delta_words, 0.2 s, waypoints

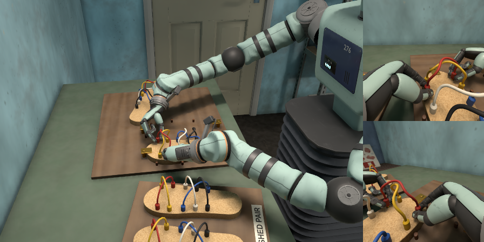R -80 586 772, 33 63 -70, -87 -8 -48, 1, tips 15 29 104, 13 47 105, 5 38 53. L -34 583 695, -22 68 70, 95 1 30, 0, tips 14 -32 104, 13 -50 105, 5 -38 53. Base. Camera 632, 0 56 83, 100 0 0

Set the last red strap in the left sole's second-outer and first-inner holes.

R right 1 down 4 away 1 tipaway 0t497512496i503486494m500500501 L right 1 down 4 tipright 1t500488496i502514495m500500500 B500500500
